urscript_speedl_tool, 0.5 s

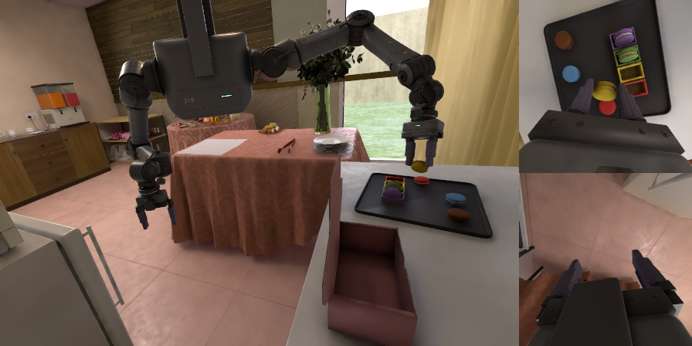R -424 456 749, 0 100 0, -99 0 -13, 94. L 458 286 678, -20 90 -38, -57 20 79, 43. Base. Camera 1184, -4 37 93, 99 11 0

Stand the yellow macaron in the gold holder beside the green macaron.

speedl(in_tool([0.000, 0.000, 0.000, 0.00, 0.00, 0.00]), a=5) # right
rq_move(0) # right
speedl(in_tool([0.053, 0.058, 0.012, 0.11, 0.56, -0.43]), a=5) # left
rq_move(140) # left
set_base([0.000, 0.000, 0.000])
